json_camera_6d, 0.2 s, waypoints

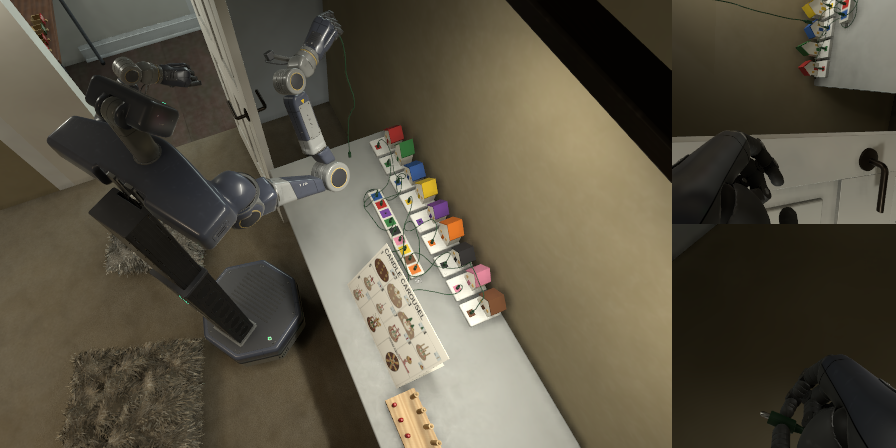R -7 -557 1213, 49 -43 76, 24 -77 -59, 1, tips 18 34 106, 19 56 108, 6 45 63, -10 44 56, -22 42 51. L -521 -502 1510, 5 -23 97, -100 -3 5, 12, tips 17 -28 107, 17 -66 108, 6 -43 75, -10 -40 66, -21 -39 59. Base. Camera 1607, -3 -45 -89
{"right": {"position": [-0.007, -0.557, 1.213], "rotation": [-0.839, -0.469, 0.276, 0.240, -0.774, -0.586], "gripper": 0.001, "thumb": [0.018, 0.034, 0.106], "index": [0.019, 0.056, 0.108], "middle": [0.006, 0.045, 0.063], "ring": [-0.010, 0.044, 0.056], "little": [-0.022, 0.042, 0.051]}, "left": {"position": [-0.521, -0.502, 1.510], "rotation": [-0.017, 0.973, 0.230, -0.998, -0.028, 0.048], "gripper": 0.012, "thumb": [0.017, -0.028, 0.107], "index": [0.017, -0.066, 0.108], "middle": [0.006, -0.043, 0.075], "ring": [-0.010, -0.040, 0.066], "little": [-0.021, -0.039, 0.059]}, "base": [0.000, 0.000, 0.000]}

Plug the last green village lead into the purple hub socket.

{"right": {"position": [-0.006, -0.555, 1.211], "rotation": [-0.840, -0.470, 0.273, 0.242, -0.772, -0.587], "gripper": 0.000, "thumb": [0.019, 0.039, 0.104], "index": [0.019, 0.051, 0.105], "middle": [0.006, 0.045, 0.063], "ring": [-0.010, 0.044, 0.056], "little": [-0.022, 0.042, 0.052]}, "left": {"position": [-0.520, -0.500, 1.508], "rotation": [-0.018, 0.973, 0.232, -0.999, -0.029, 0.046], "gripper": 0.011, "thumb": [0.017, -0.028, 0.107], "index": [0.017, -0.066, 0.108], "middle": [0.006, -0.044, 0.075], "ring": [-0.010, -0.040, 0.066], "little": [-0.021, -0.039, 0.059]}, "base": [0.000, 0.000, 0.000]}
